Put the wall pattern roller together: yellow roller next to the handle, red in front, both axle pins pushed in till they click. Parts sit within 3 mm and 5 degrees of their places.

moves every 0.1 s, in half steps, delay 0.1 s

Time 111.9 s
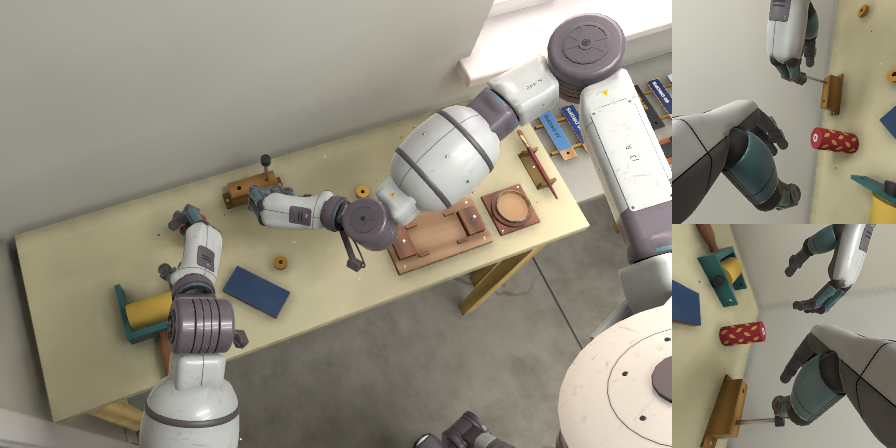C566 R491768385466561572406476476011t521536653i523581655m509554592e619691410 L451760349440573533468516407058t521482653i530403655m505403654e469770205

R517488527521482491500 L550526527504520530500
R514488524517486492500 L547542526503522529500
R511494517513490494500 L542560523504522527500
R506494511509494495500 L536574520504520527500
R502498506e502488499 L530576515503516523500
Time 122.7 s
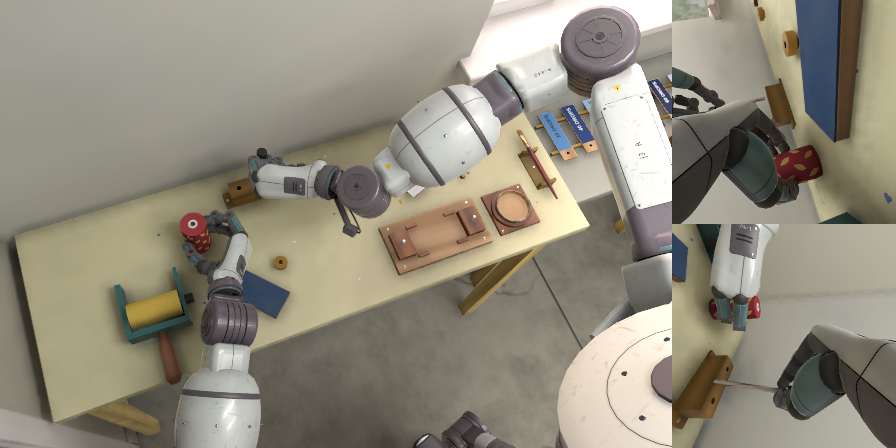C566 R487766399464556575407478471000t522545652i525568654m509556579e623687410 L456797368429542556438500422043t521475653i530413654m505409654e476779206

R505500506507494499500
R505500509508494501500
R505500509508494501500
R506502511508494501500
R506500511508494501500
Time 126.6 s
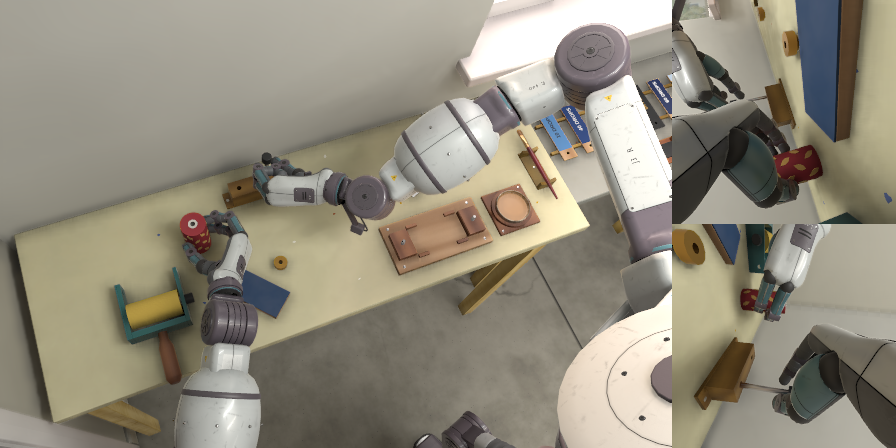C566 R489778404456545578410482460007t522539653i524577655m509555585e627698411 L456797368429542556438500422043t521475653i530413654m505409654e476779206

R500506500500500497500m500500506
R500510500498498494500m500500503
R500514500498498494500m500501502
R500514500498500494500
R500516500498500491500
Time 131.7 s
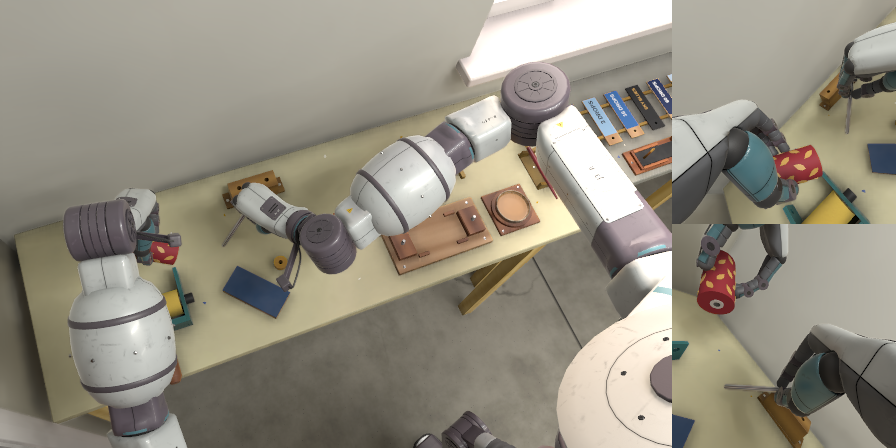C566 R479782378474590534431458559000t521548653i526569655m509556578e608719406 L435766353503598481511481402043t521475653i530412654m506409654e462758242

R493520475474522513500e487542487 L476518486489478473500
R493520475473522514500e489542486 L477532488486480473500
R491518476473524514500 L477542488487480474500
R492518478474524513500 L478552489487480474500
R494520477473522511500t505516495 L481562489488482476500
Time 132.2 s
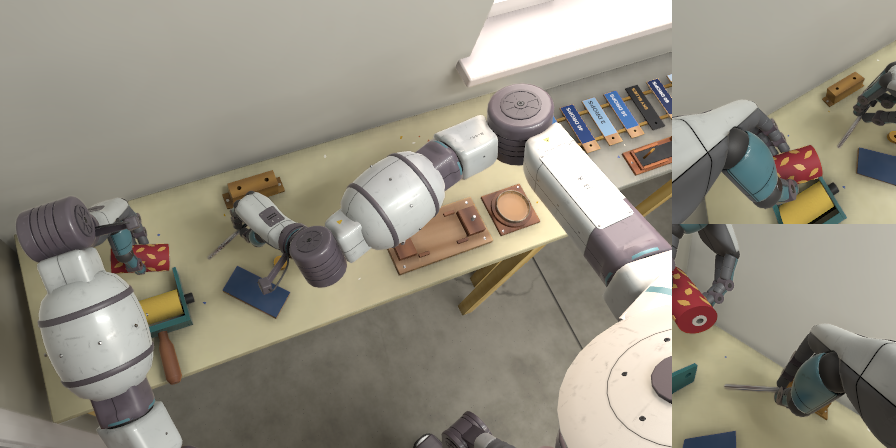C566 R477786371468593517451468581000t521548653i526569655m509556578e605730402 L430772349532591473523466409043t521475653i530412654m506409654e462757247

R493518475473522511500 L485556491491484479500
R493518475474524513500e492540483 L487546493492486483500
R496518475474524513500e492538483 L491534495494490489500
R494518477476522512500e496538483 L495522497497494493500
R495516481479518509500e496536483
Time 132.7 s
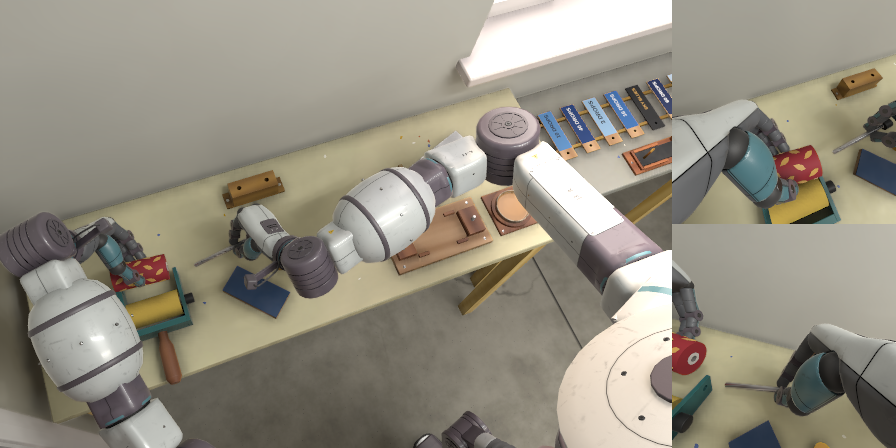C566 R475792364459591501473486595000t522548653i526569655m509556578e603742397 L427785347552581472527453416043t521475653i530412654m506409654e464759249

R495512484482516509500e499530486 L499500498
R497510487488512507500
R498506491493508503500
hold
R500502497498500501500
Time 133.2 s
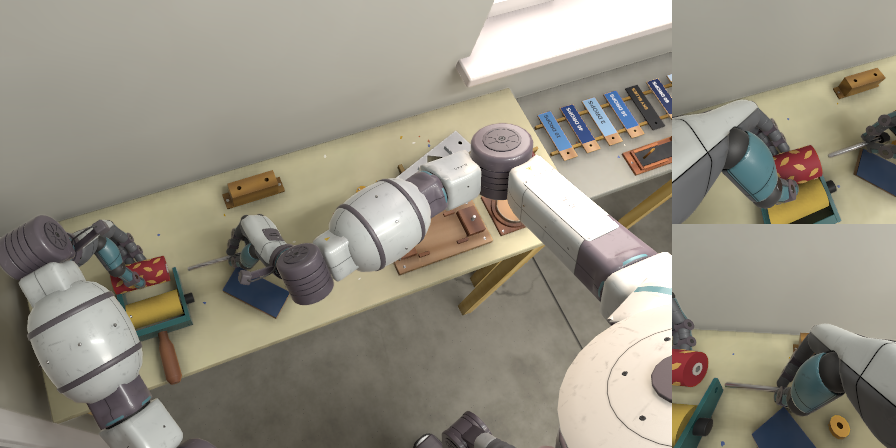C566 R473795360452588494486499599000t522548653i526569655m509556578e602749394 L427787347553580472528452416043t521475653i530412654m506409654e464759249

hold
hold
R496504501 L504506499500496497500
R490510500500498497500 L507512497500492497500
R487516500 L507516497
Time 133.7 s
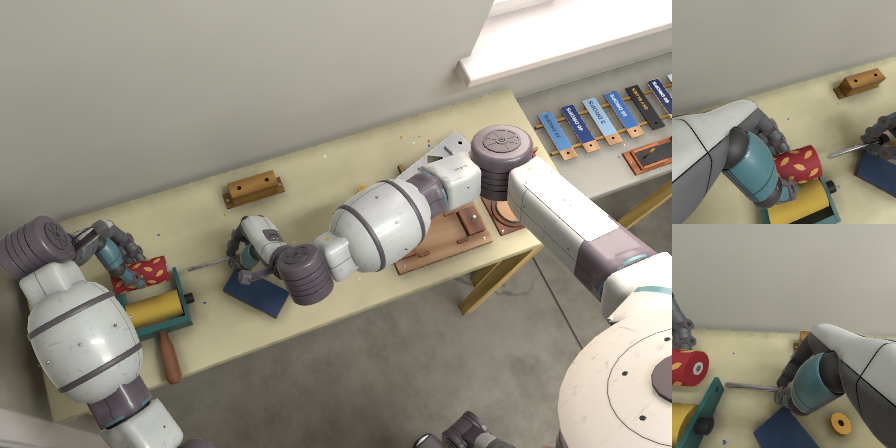C566 R473795360452587494486499599000t522548653i526569655m509556578e602750394 L427787347554580473528452417043t521475653i530412654m506409654e464760249

R484514500500498497500 L506514498
R487514500500498497500 L503516500500498500500
R490510500500498497500 L500518500
R496506501500498500500 L500522500
L500526500
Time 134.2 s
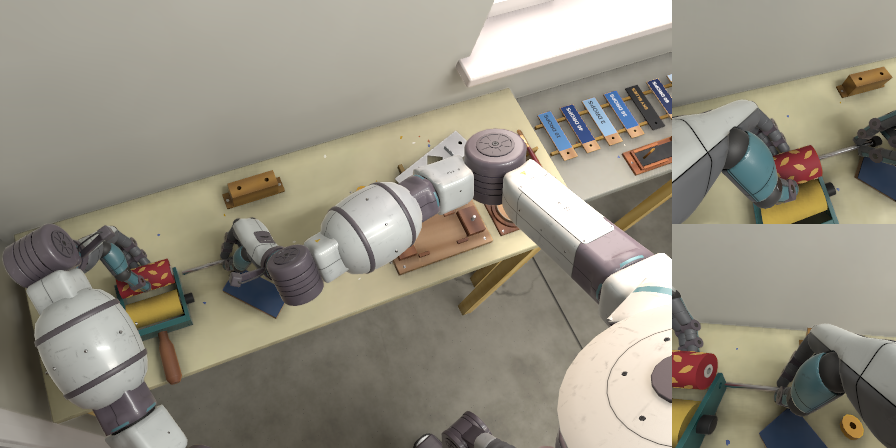C566 R470799360455589493484500599000t522548653i526569655m509556578e599750392 L429792346555579475531452418043t521475653i530412654m506409654e465763247

R500500500 L502528499
L500526500
L500526500
L500520500t502482496i500510498m500507498
L500512500
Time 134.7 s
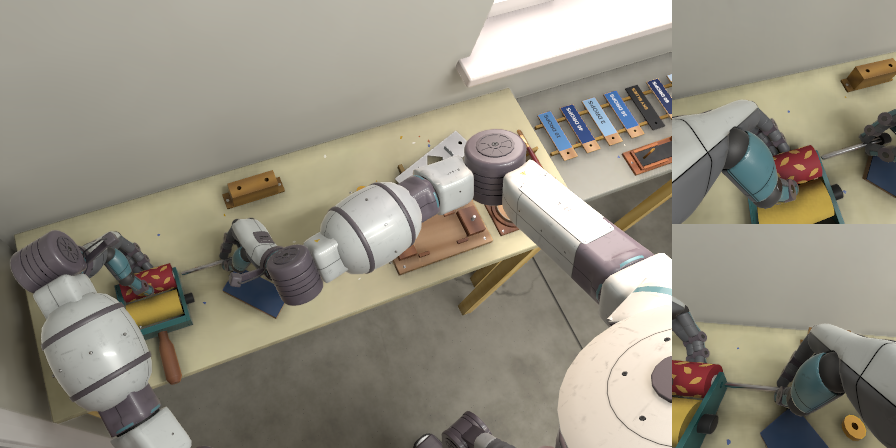C566 R469799360454589493484500599000t522548653i526569655m509556578e599751392 L429799346555579474531452418043t521475653i530412654m506409654e467765247

hold
hold
hold
R499500498
R495500497
R492500496e489494499 L500500500500502500500
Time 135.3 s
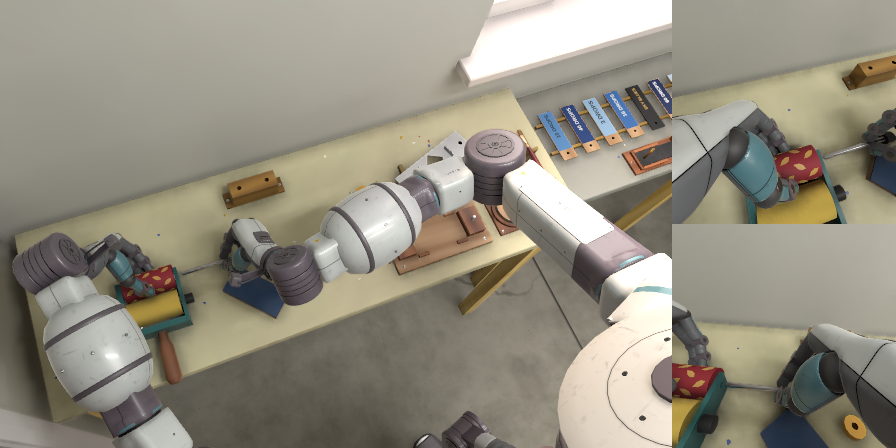C566 R469799360454589493484500599000t522548653i526569655m509556578e599751392 L429800346555579474531452418043t521475653i530412654m506409654e467766247

R492500496
R490500498
R492500496
R492500496
R492500496
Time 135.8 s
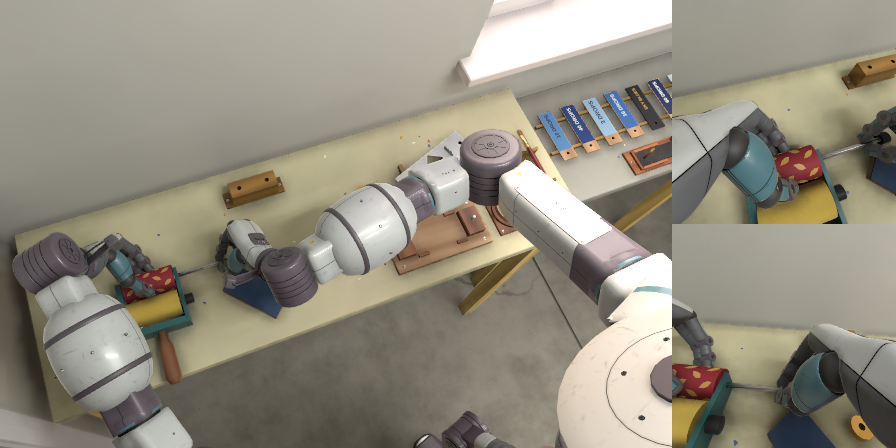C566 R467799359454589493484500599000t522548653i526569655m509556578e597750391 L429801346555579474530452417043t521475653i530412654m506409654e467766247

R492500496
R492500496
R492500496
R489500496
hold
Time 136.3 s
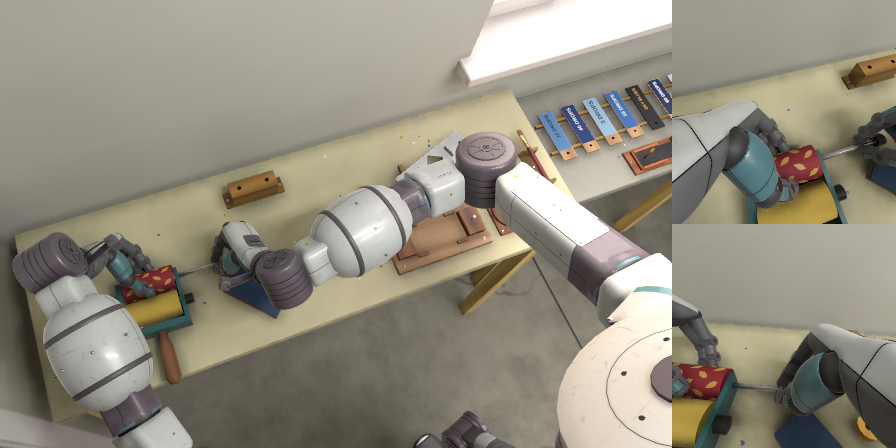C566 R465799358454589493484500599000t522548653i526569655m509556578e595751390 L429801346555579474530452417043t521475653i530412654m506409654e467766247

hold
R500498500t505516494
hold
hold
R489500496
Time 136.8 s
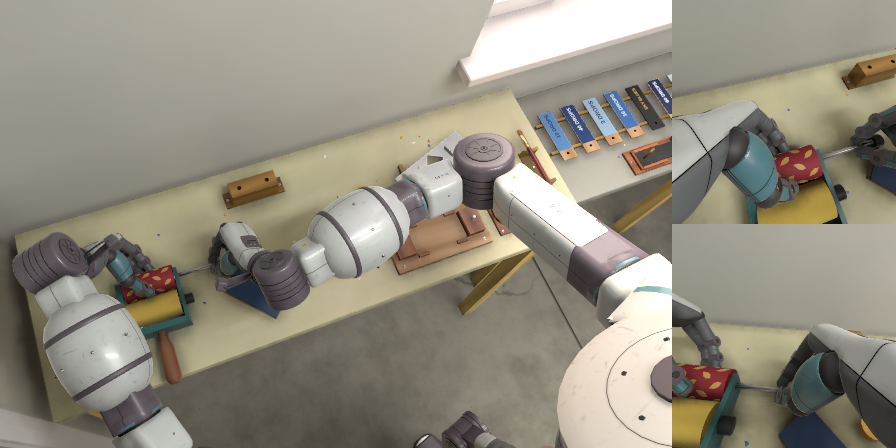C566 R464799357454589493484500599000t523548653i526569655m509556578e594751389 L429801346555579474530452417043t521475653i530412654m506409654e467766247

R477500490e476494489 L500498497500498500500
R469500487
R467500488t499512496i501487495
R473502489 L500502500
R479500494t498496501i499503501m500498515
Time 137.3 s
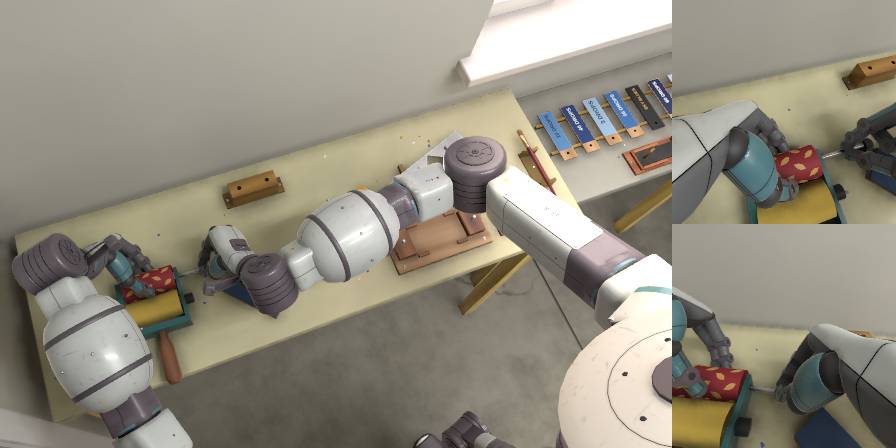C566 R458799355455589492483500599000t523551652i526566654m509556578e588750386 L429800346555579475531452418043t521475653i530412654m506409654e467766246

R489500496500500500500i500499501
Rt500502500i501498500m499499510
Rt500504499i501496498m500501500
Ri500498498m500500497
Rt500499500i499503500m500500499
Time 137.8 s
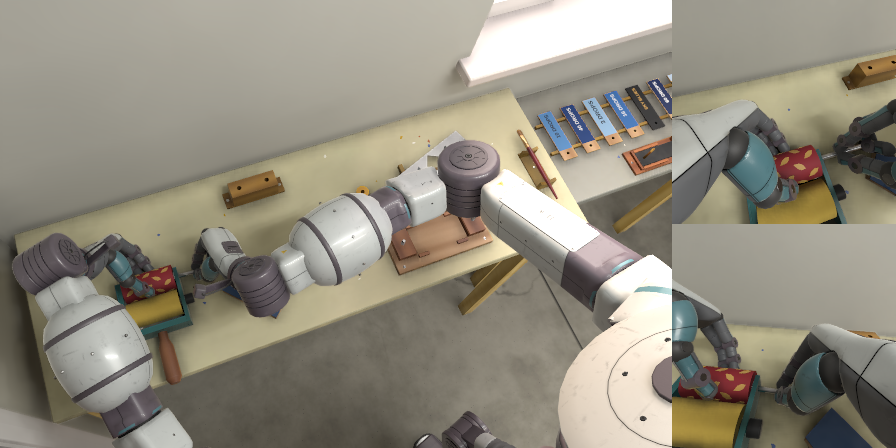C566 R455799354455589493484500599000t522550653i525565654m509554591e586750385 L429800346555579474531452418043t521475653i530412654m506409654e467766246

Rt500492501i499509501m500500502
Rt500488501i499511501m500500503
hold
hold
Ri499502500
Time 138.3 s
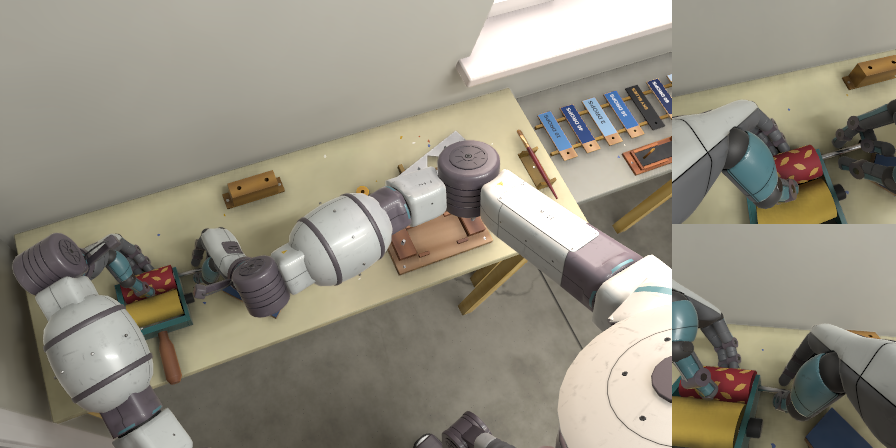C566 R455800354455589492484500599005t522540653i524576655m509554592e586750385 L429800346555579474531452418043t521475653i530412654m506409654e467766246

hold
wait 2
R501500502
R508504504498500504500
R514506504496500508500
R519510505496500511500
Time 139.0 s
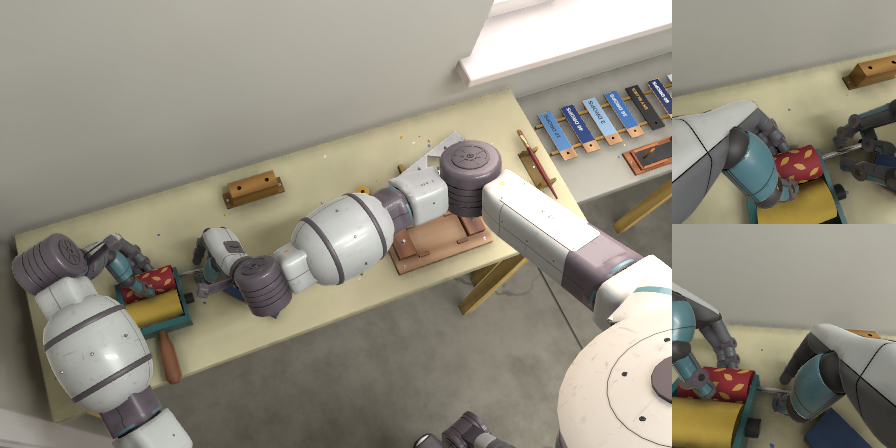C566 R456800355453588492484500599007t522538653i523578655m509554593e587751385 L429800346555579475531452418043t521475653i530412654m506409654e467766246

R519508505497500513500
R518508506498500510500
R517508505498500510500
R515508506498500510500
R512508506496500508500
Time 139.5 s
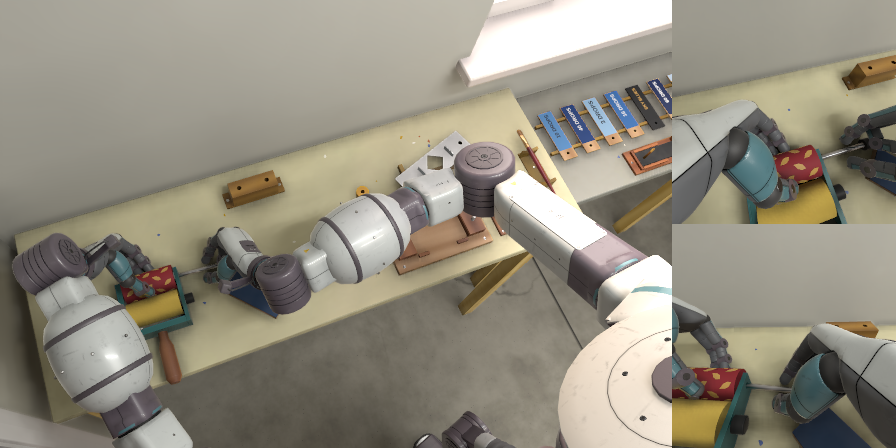C566 R460802356445583490484501599007t522538653i523578655m509554593e595755387 L429800346555579475531452418043t521475653i530412654m506409654e467766246

R507504502
Re504496505
hold
hold
R500500500502498499500t499503500i500498500
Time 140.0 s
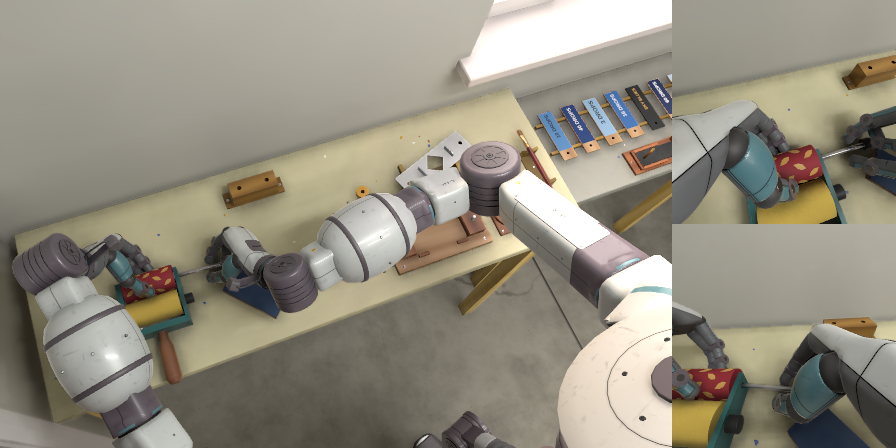C566 R461803356443581488483502599007t522538653i523578655m509554593e599756389 L429800346555579475531452418043t521475653i530412654m506409654e467766246

R500500503t500506500i501495500
hold
Rt500505500i500495500
Rt500505500i500495500
Rt500505500i501495500
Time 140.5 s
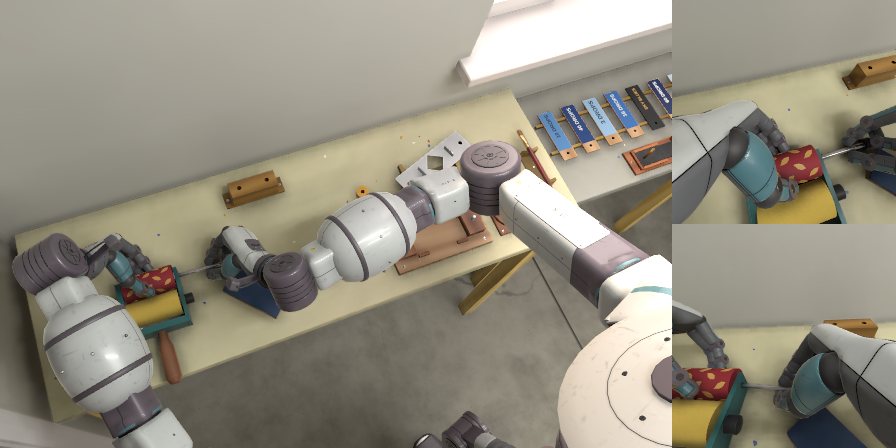C566 R461803357443581489483502598000t522545653i524572655m509554593e599756389 L429800346555579475531452418043t521475653i530412654m506409654e467766246

Rt500502499i500497499
Rt501508497i502491497m500500498
Rt502515494i503485494m500499496
Rt502517494i503484494
Rt501517494i502483494m500500496
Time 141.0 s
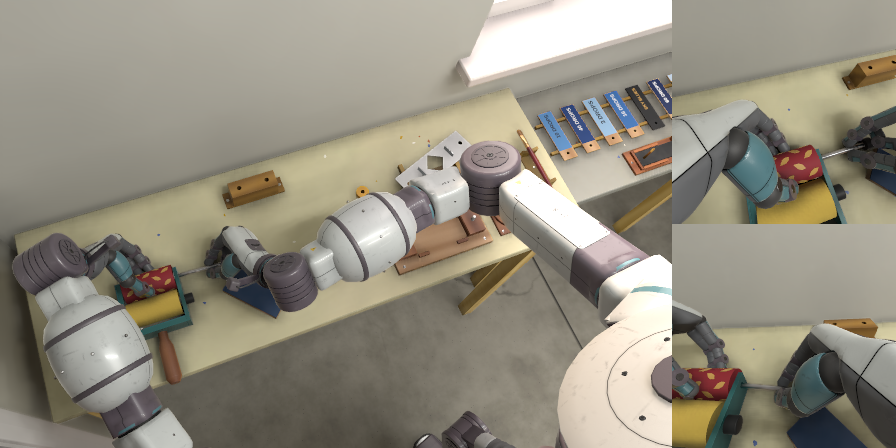C566 R461803357443581489483502598000t522547653i525570655m509554590e599756389 L429800346555579474531452418043t521475653i530412654m506409654e467766246

R499498498502500499500m500500496
R500496500500500497500t502517494m500500496
R500496500500500497500m500500496
R500498500502500496500 L498500501501502502500
R499498498m500500496
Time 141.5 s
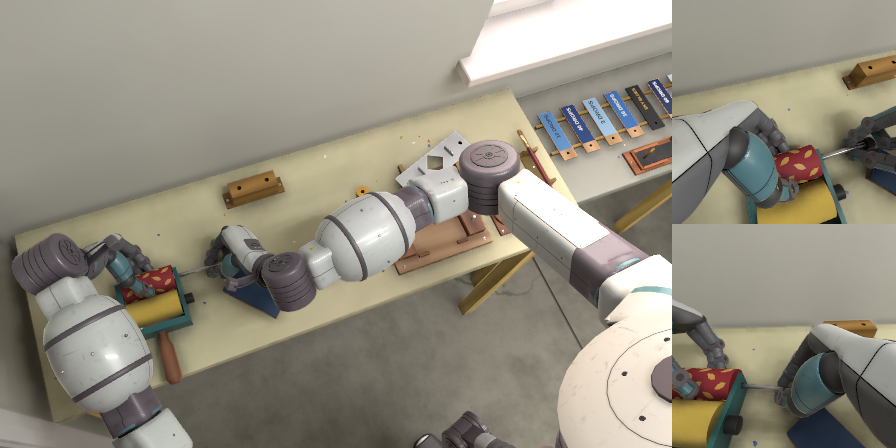C566 R461802357444582489483501598000t521547653i524570655m509554584e598755389 L429800346555579474531452418043t521475653i530412654m506409654e467766246

R500496500502500496500
R500496500
R498496501502498496500m500501498
R497496500
R499494498500500497500
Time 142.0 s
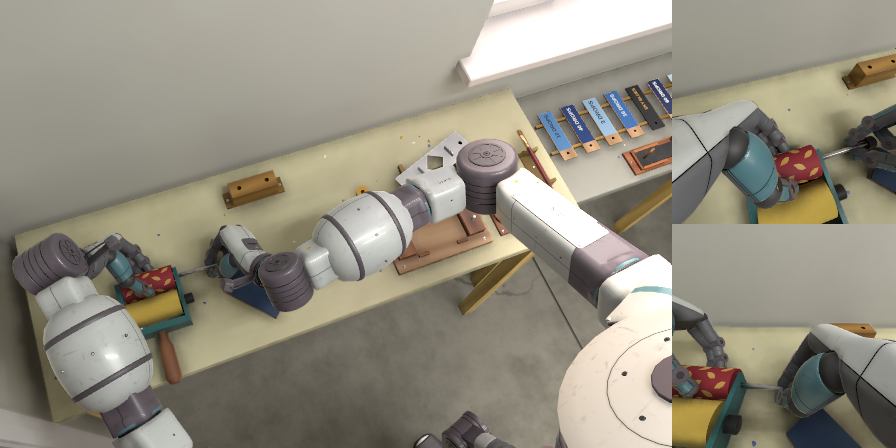C566 R461802357447584490482500598000t521547653i524570655m509554580e597754389 L428801346555580474530453417043t521475653i530412654m506409654e467766246

R502496499500500497500
R500496500502500496500
R500498500502500496500
R499498498
R500498500502500499500
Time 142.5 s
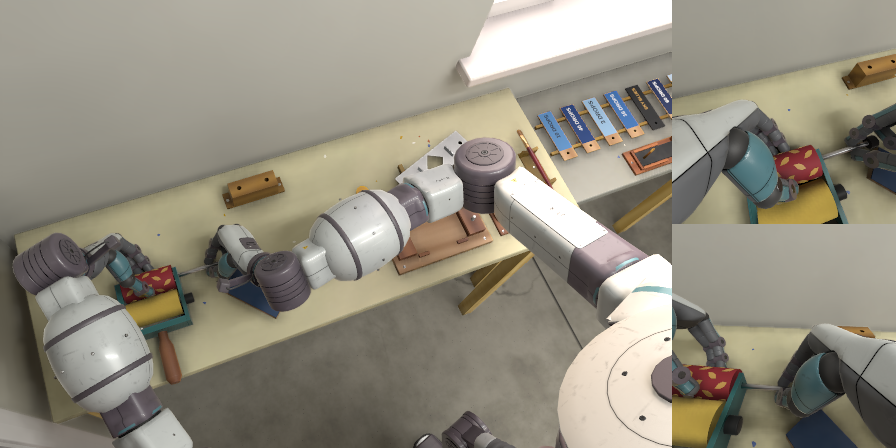C566 R461801357450586491482500598000t521547653i524570655m509555579e595753388 L428800346555580474530453417043t521475653i530412654m506409654e467766246

hold
hold
hold
R493500498
R485500494e485494494
R481500492e481494492 L499500498499500498500
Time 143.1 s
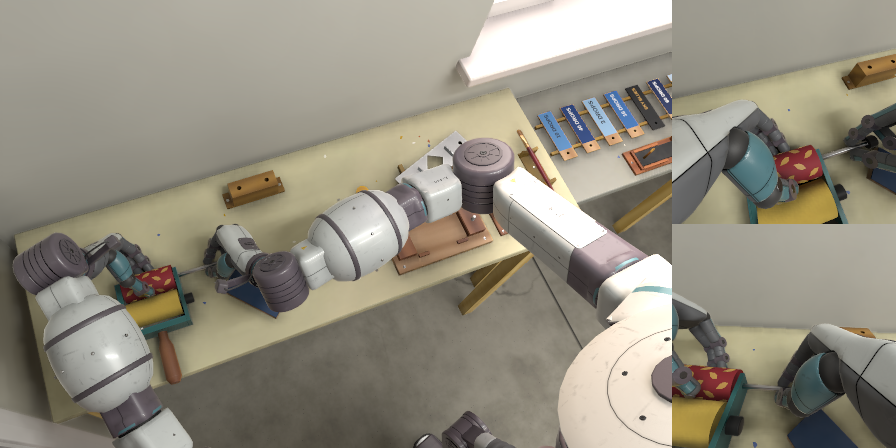C566 R460801356450586491482500598000t521547653i524570655m509555579e594753388 L429800346555580474530453417043t521475653i530412654m506409654e467766246

R481500492e481496492
R482502491
R482498494
R481498495
R481498492
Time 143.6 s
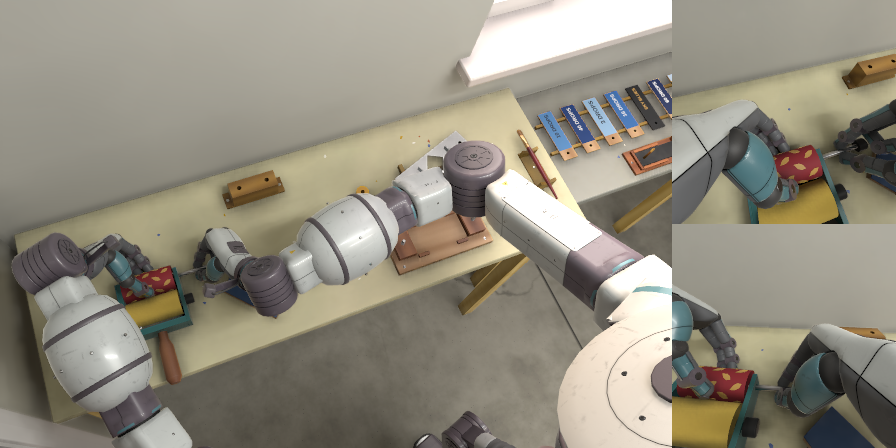C566 R455801355450586491482500598000t521547653i524570655m509555579e589752386 L428801346555579474530452417043t521475653i530412654m506409654e467766247

R482500491 L500498500500498500500
R485500494
Rt504516495m500501499
R495498497
hold
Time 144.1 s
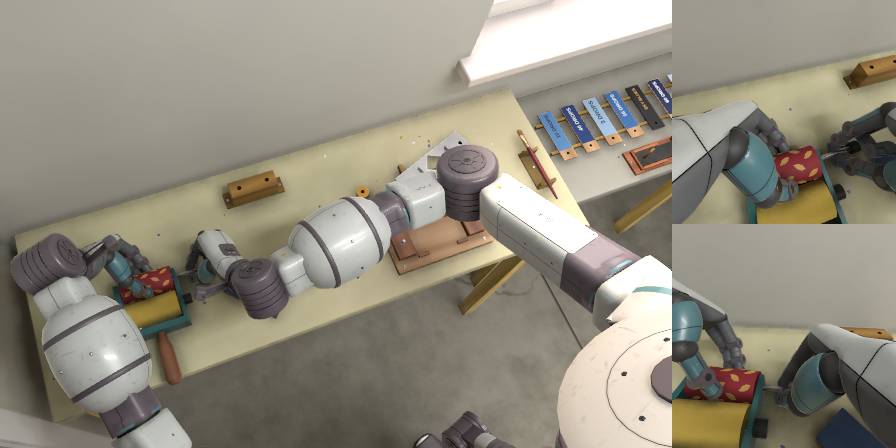C566 R452801353450586492482500598000t521547653i524570655m509556579e586753384 L428800346555579474531452418043t520474653i530412654m505409654e467765247

hold
Rt503512496i502487495 L504500502t501487498i500508499m500506499
Rt501504499i501496499 Lt500496500i500503500m500502500
Rt500499500i500501500 Lt500501500i500499500m500499500
hold
Lt501500500i500499500m500499500
Rt501499500i500500499 Lt501500500i500499500m500499500
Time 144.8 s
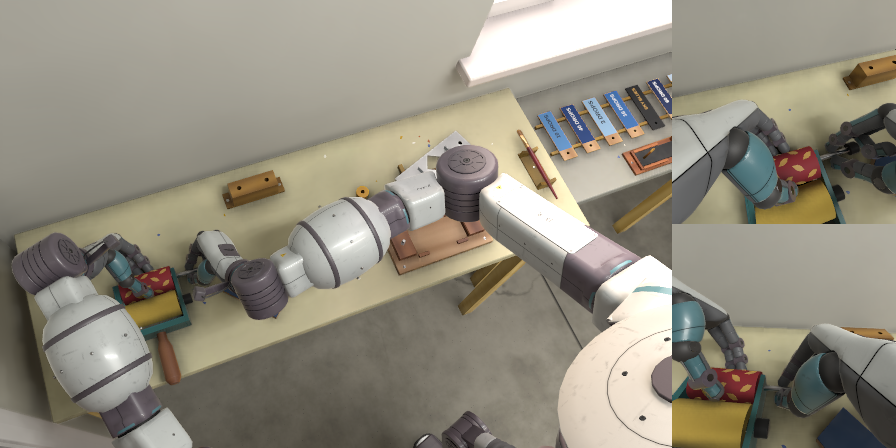C566 R452801353450586491482500598000t520546653i524572655m509556578e586753383 L428800346555579474531452418046t519476653i530411655m505407655e467766247

Rt501497500i500503500 Lt501503500i500497500m500497500
Rt501493500i499507500m500498503 Lt501505500i500496500m500496500
Rt500490500i498510500m500499505
Rt500490500i499509500m500499510 Lt500504500m500499500
Lt500502500
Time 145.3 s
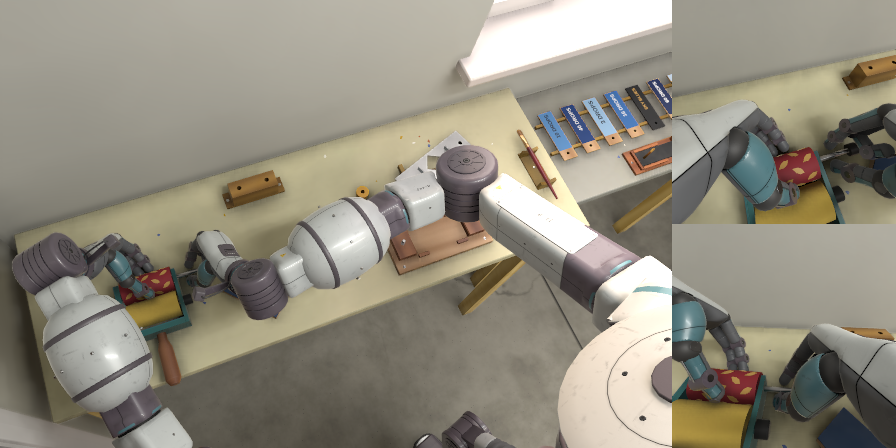C566 R452801353450586491482500598007t521539653i523578655m509554581e586753383 L429800346555579474531452418053t521480653i530407655m505404654e467766247

Rm500500504
Rm500500503
Rm500500503 Lt499500500
R501500502 L500498500
R515500506m500500503 L498488501t499499500
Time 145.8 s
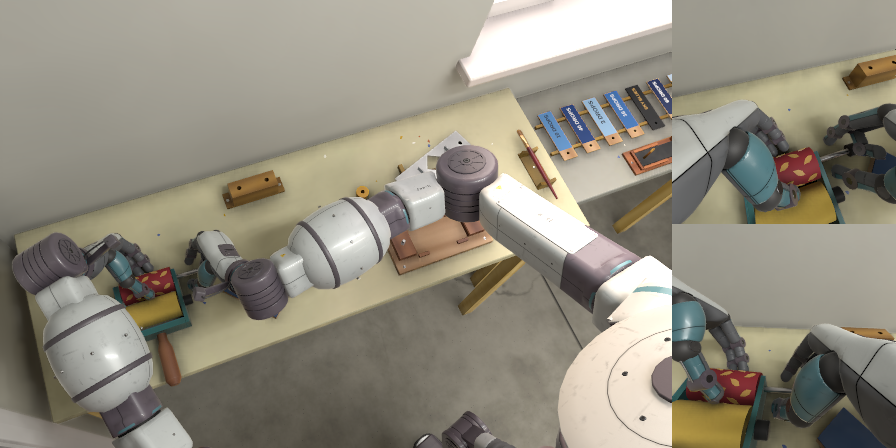C566 R452801353450586491482500598016t521533653i523584655m509554591e586753383 L429800346555579474531452418055t520482653i530407655m505404654e467766247

R530500512e527496517 L497472505t500499500i500499500
R549500520e543494527 L495452509t501499500i500498500
R560500526e555496533 L493440511501500502500t501499500i500498500
R558502520499496498500e555498530 L487450497505500509500
R544500513499492498500e548496525 L479466481510498515500i500499500m501500500
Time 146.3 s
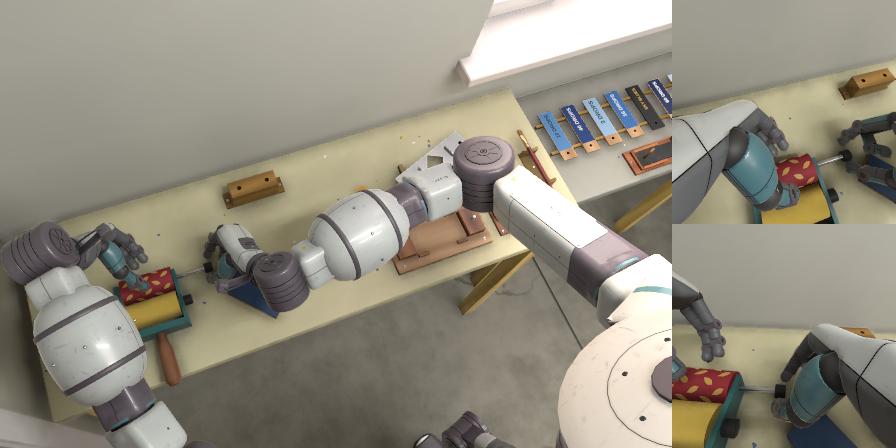C566 R463801358450586491482499598016t521532653i523584655m509554593e594752389 L427790348554580475531453417055t521481653i530405655m505404655e465762249

R525496503499488498500e536492520 L473486463516498520500
R512498493499482498500e527490517 L470500453519498523500
R507496489500480500500e523486515 L469506448521496526500
R508496491500480500500 L470508450521496526500
R508496494500480500500 L470506450521498526500
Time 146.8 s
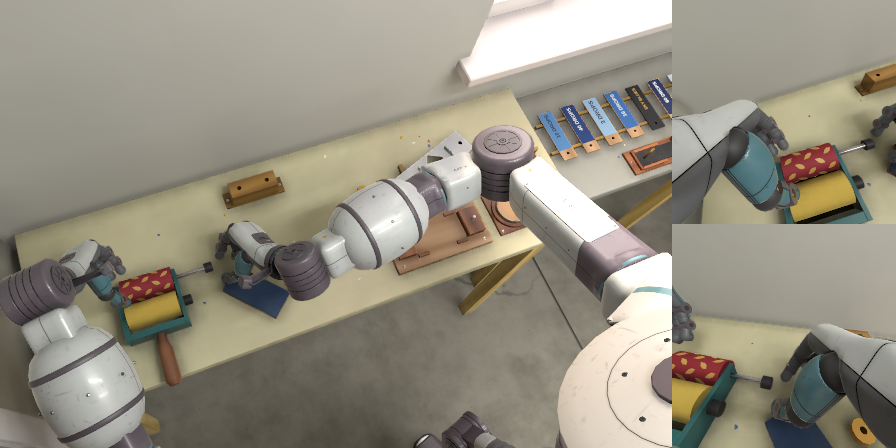C566 R468800356452586484468500595016t521532653i523584655m509554593e603750394 L419788338536593490541475413055t521480653i530404655m506404655e465766232

R508496494500480500500 L470510450520498528500
R507496492500480500500 L473514457517496525500
R507496492499480498500 L480518465515498519500
R505498493497484500500 L488532479509498511500
R503498497498488501500 L497544493504500505500
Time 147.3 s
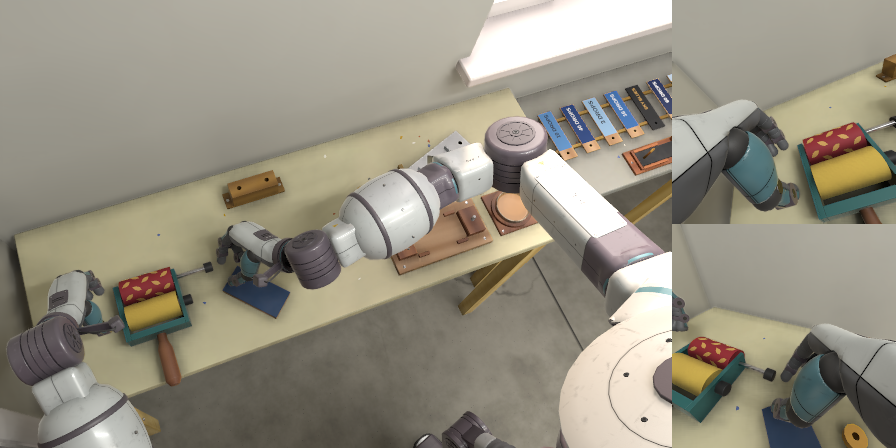C566 R470799354457587476452500588016t521532653i523584655m509554593e609747397 L411792327515599506546498411055t521480653i530404655m506404655e470772210

L500542500501500502500
R500500500 L501530502
Re497494503 L503516500
hold
hold
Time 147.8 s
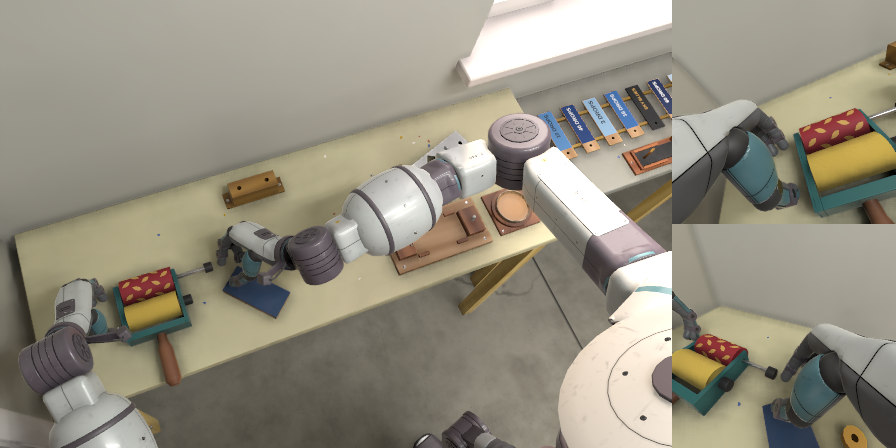C566 R471799354457586474448500586016t521532653i523584655m509554593e610746398 L411800327514599507546500411055t521480653i530404655m506404655e473776208

hold
R496502498 L507502502
R492502493 L511504504
R491502492 L514506504500502500500
R491500495500502500500 L514504504
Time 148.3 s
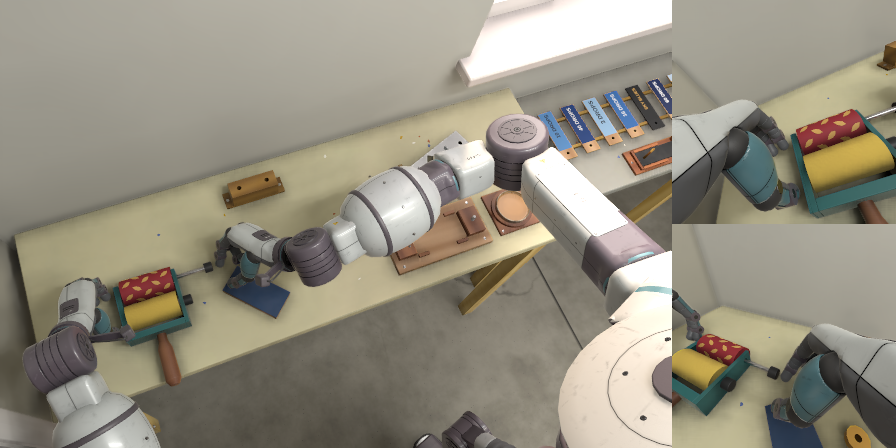C566 R470799353457586474448500586016t521532653i523584655m509554593e609746398 L413800327514599507546500411055t521480653i530404655m506404655e473776207

R485500494 L513502503
R480500491 L510500502
R476500489 L507500502t501500500
R472498487e470496491 L509502505
R467498485 L512502506
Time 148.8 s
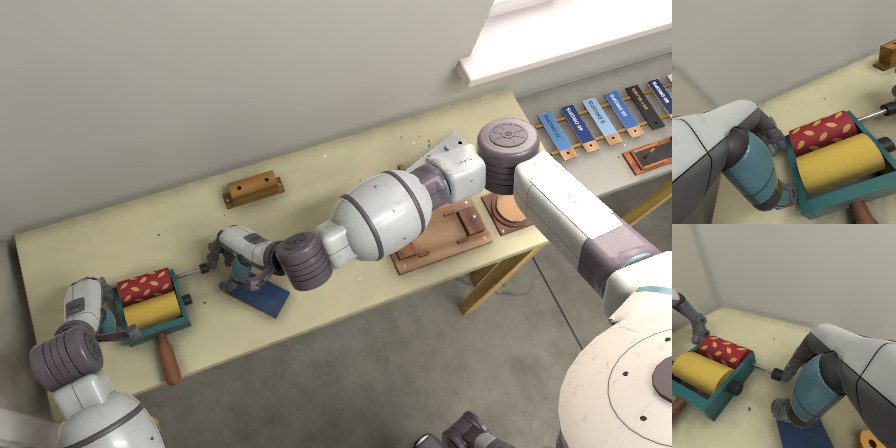C566 R465799351457587475450500586016t521532653i523584655m509554593e605747396 L415800328513599507546500411055t520480653i529404655m506404655e474777207

R466500484500498500500 L512500506t503500501i502500500
R463500483
R461500483
R463500483e466498484 L505502503t503499500
R469500484e470496485 Lt503499500
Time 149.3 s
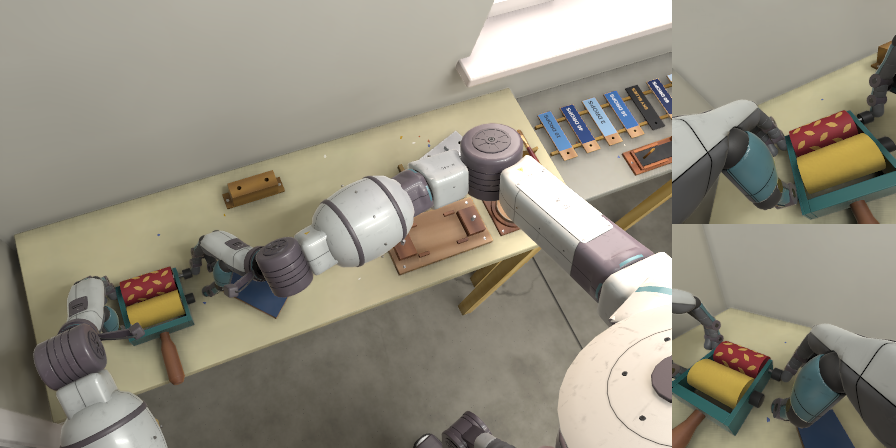C566 R457799348457587475450501586016t521532653i523584655m509554593e596747392 L416800328513599507546500411055t520480654i529404655m506404655e474777207

R473500489e476498489 Lt504499500
R476500486
R482500487 Li503499500
hold
Lt505499500
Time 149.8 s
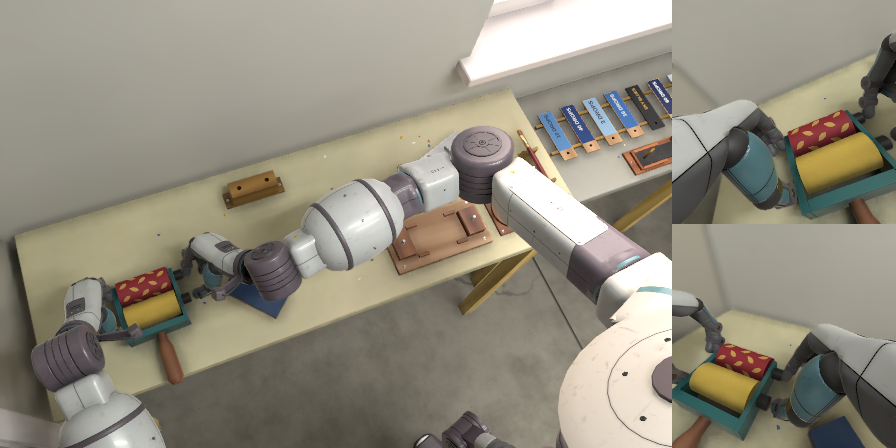C566 R453799347458587476451500587016t521532653i522585655m509554593e591746390 L415800328513599507547500412055t520480653i528404654m506404655e474777207

Li504500500
R491500489t500498500i500501499 L512502508t506501500i505498501m500498500
R502496496498496501500t500494500i499505499 L501498502t506505500i506494501m500495500
R515488503498498501500t500491500i499509499 L488490494502502499500t506510500i506489500m500492500
R529470510500498500500t500489500i499512500 L480470488500500500500t504515500i505485500m500490500
R540452514500500500500t500491500i499511500e533472528 L478450479t499510500i500490500
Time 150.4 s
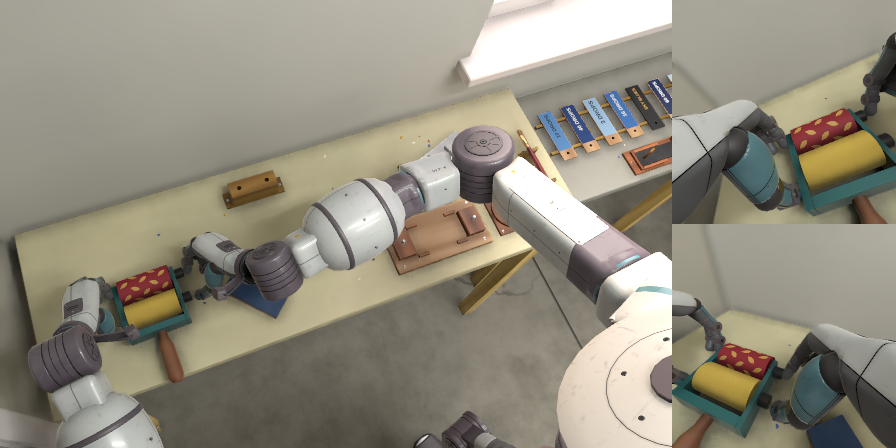C566 R454798347458587476451501587024t521527653i522590654m509554593e593746391 L413799327514599507547500412065t525484653i533398655m506399655e473776207

R540426509i500505500e527458530 L494426477t496504500i497498500
R537412501e520454528 L511410478t496499500i496502500
R531416493i500499500e512456521 L516414482
R523428494 L512428486
R516446497i500499501 L508448491
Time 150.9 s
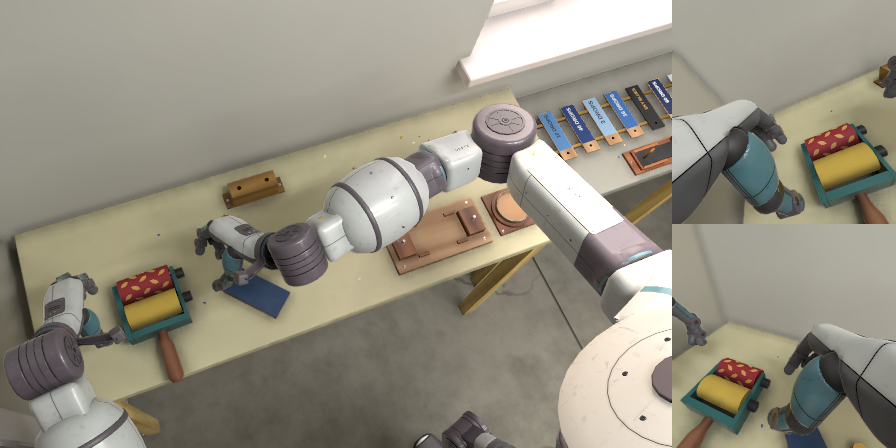C566 R464779349457587476451500587038t521518653i521599654m509554593e599737398 L413780322513599507547500412080t522493653i530391655m506392655e469770204

R511468501500500497500 L506468495i500501500
R504484499 L503484497
hold
hold
hold
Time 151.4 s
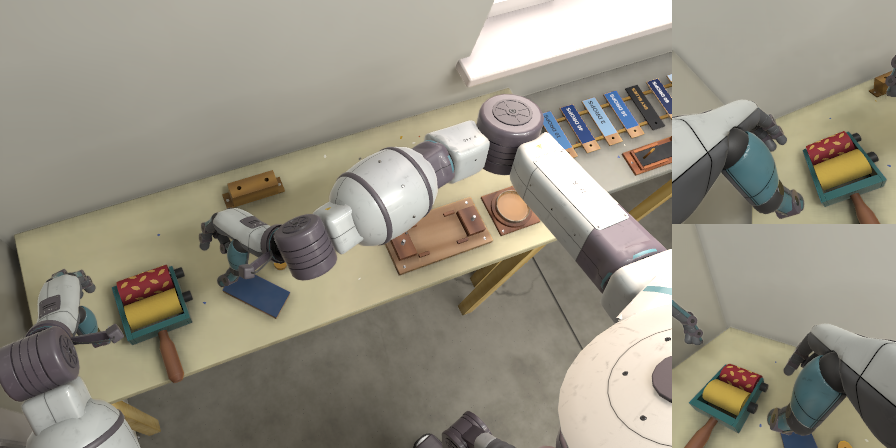C566 R466771348458587476451500587038t521518653i521598655m509554593e600733399 L414772321513599507547500412079t522492653i530392655m506392655e467767204

hold
hold
hold
hold
hold
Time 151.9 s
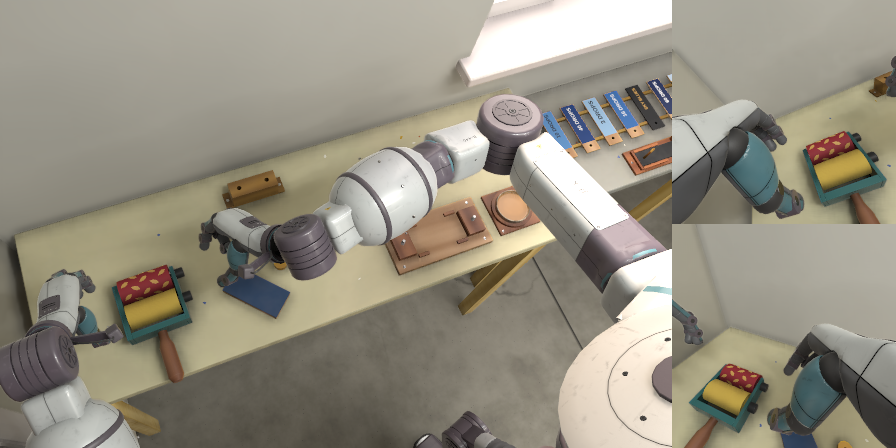C566 R466771348458588476451500587038t521518653i521598655m509554593e600733399 L414772321513599507547500412079t522492653i530392655m506392655e467767204

hold
hold
hold
hold
hold
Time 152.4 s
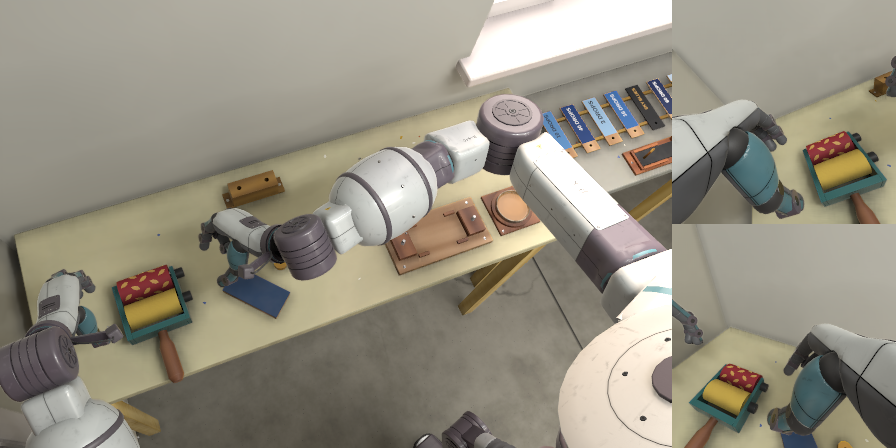C566 R466771348458588476451500587038t521518653i521598655m509554593e600733399 L414772321513599507547500412079t522492653i530392655m506392655e467767204

done
